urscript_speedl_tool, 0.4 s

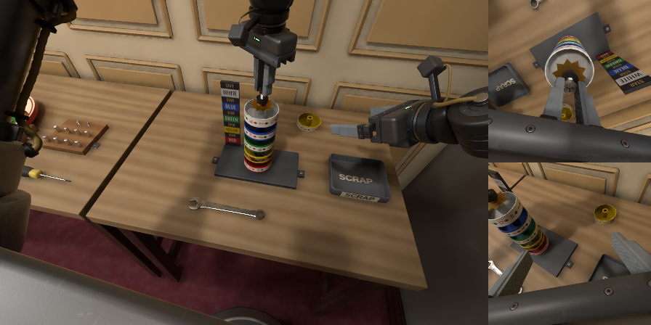R 243 318 383, -40 57 72, 88 0 48, 110. L 42 281 451, 0 100 0, -62 0 78, 16. Base. Head 15 50. Camera 568, 0 77 64, 100 0 0

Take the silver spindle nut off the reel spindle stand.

speedl(in_tool([0.000, 0.000, 0.000, 0.00, 0.00, 0.00]), a=5) # right
rq_move(0) # right
speedl(in_tool([0.025, 0.027, -0.080, 0.00, 0.00, 0.00]), a=5) # left
rq_move(255) # left
set_base([0.000, 0.000, 0.000])
set_head([0.00, 0.00])
